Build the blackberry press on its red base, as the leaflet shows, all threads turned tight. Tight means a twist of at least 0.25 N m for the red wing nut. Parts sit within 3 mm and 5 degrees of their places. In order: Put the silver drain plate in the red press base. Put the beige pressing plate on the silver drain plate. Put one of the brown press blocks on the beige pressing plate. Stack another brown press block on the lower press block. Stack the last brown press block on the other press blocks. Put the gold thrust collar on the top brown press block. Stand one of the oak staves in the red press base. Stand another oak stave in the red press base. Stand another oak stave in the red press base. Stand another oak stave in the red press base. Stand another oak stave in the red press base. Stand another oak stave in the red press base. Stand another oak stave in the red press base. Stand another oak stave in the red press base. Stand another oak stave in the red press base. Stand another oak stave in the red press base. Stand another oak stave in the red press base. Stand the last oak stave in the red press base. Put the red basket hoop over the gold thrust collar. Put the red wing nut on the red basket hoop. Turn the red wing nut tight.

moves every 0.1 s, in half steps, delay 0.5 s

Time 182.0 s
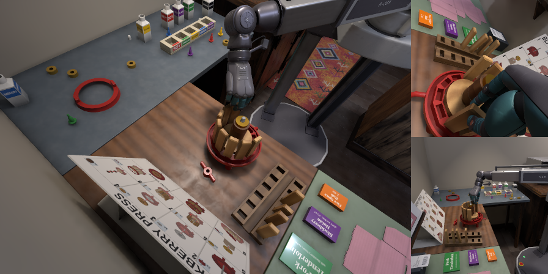C558 R539619356500600498519499402007t515535622i523558622m505557624r492530573l484529564e553568392

Rt500499500i500501500r500500501l500501500
R499500499m500501500r500500501l501501500
Rt500500499i499501500r500500501l501500500
R500496497t500500499i500501500m500501499r500500499
R501476499t500496499i500505500m500505499r500500499l500500501
R501454496500502500500t500492499i500509500m500510499r500501502l499501504
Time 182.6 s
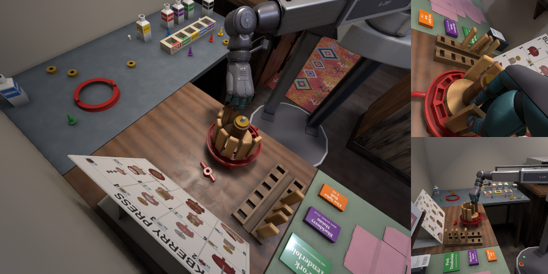C558 R539620356499600498519499402010t515534623i523559622m505558624r492530572l483529564e554568392

R513442479500512500500t500493500i500509500m501510500r499501503
R525442458500524500500t500496500i501505500m501506500l500501503
R539464433500530500500m501502500r499501503l500501502
R549490415500534500500r500501502l500501502
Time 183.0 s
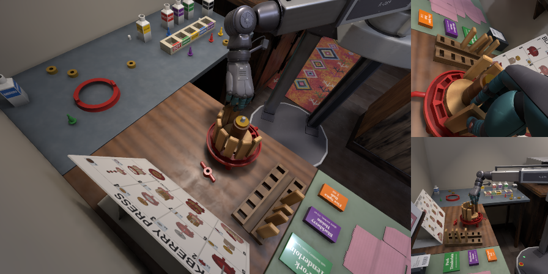C558 R539619356500600498519499402012t515532622i523561622m505559623r492530573l483529563e553568392

R555508406500536500500l500501502
R554514404500536500500l500501502
R556518402499536499500t500501500
R554518404499536499500l500501502
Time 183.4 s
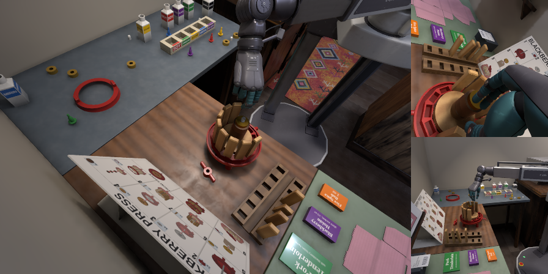C558 R543607350499600499507499400028t515526622i523569623m506569623r491531576l482530567e559558389

R555516406500536500500
R556518405500536500500
R554518404500536500500
R552520407500534500500
